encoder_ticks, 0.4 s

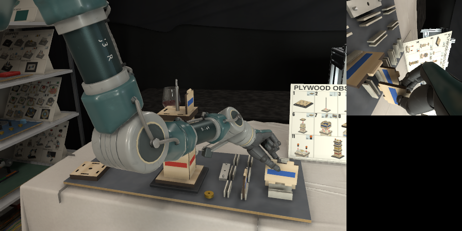R joints 7 10 17 72 -29 -35 -14, 520 -466 116, -1 -71 -71, 100 0 -1, 2, tips 15 37 124, 24 53 125, 6 53 125, -10 41 57, -21 40 52. Torso joints 879. Base. Camera -260 -446 498, 90 33 -29, 33 -94 -5
2127,2162,2241,2871,1720,1653,1891,2,15,37,124,24,53,125,6,53,125,-10,41,57,-21,40,52,879,0,0,2048

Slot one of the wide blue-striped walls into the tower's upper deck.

2059,2187,2145,3080,1749,1475,1925,1,17,47,121,22,49,123,6,48,123,-10,42,56,-21,41,52,879,0,0,2048
